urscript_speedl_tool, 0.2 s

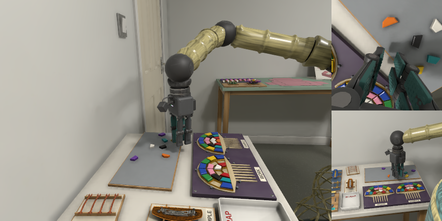R 40 284 616, 1 100 0, -38 1 92, 21. Camera 338, -1 29 96, 100 4 0

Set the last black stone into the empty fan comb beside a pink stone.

speedl(in_tool([0.113, 0.149, 0.034, -0.01, -0.01, -0.42]), a=5)
rq_move(207)
